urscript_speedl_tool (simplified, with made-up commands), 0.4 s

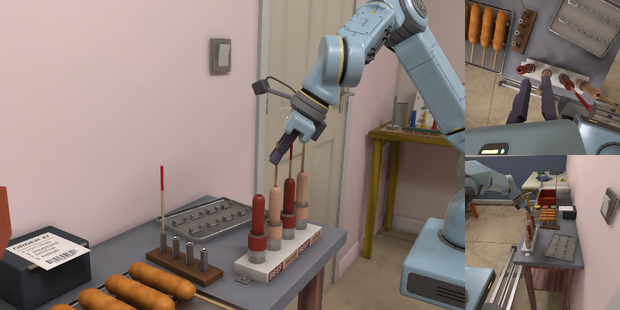R 82 181 735, -51 86 6, 11 0 99, 19. Base. Camera 386, 0 24 97, 100 -1 0

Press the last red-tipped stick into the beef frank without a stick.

speedl(in_tool([-0.006, 0.005, -0.009, 0.00, 0.01, 0.00]), a=5)
rq_move(184)
set_base([0.000, 0.000, 0.000])
